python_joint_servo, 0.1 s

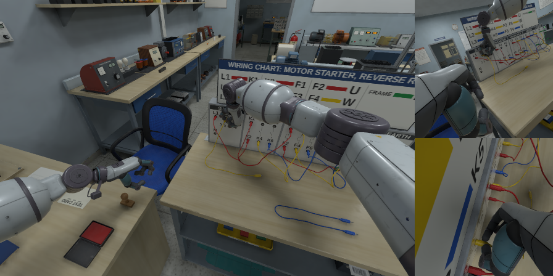R joints 95 19 -87 52 -107 71 -19, 985 -98 994, 55 49 -67, -28 -65 -71, 1, tips 20 42 133, 27 69 137, 9 56 78. L joints 48 68 -55 105 112 -18 -36, 649 256 919, 19 -45 -87, -74 52 -43, 13, tips 24 -35 133, 26 -82 136, 9 -55 93. Torso joints 531. Base. Head 0 38. Camera 161 0 1520, 79 0 -62, 0 -100 0
right.servo_j([1.663, 0.329, -1.510, 0.914, -1.863, 1.246, -0.339])
right.gripper.move(0.001)
right.move_thumb(0.020, 0.042, 0.133)
right.move_index(0.027, 0.069, 0.137)
right.move_middle(0.009, 0.056, 0.078)
left.servo_j([0.835, 1.179, -0.968, 1.834, 1.946, -0.319, -0.624])
left.gripper.move(0.013)
left.move_thumb(0.024, -0.035, 0.133)
left.move_index(0.026, -0.082, 0.136)
left.move_middle(0.009, -0.055, 0.093)
torso.move(0.531)
base.move(0.000, 0.000, 0.000)
head.move(-0.001, 0.663)

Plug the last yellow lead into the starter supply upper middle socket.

right.servo_j([1.670, 0.396, -1.513, 1.048, -1.872, 1.268, -0.282])
right.gripper.move(0.004)
right.move_thumb(0.020, 0.039, 0.133)
right.move_index(0.026, 0.072, 0.137)
left.servo_j([0.837, 1.181, -0.971, 1.838, 1.941, -0.316, -0.618])
left.move_middle(0.009, -0.055, 0.092)
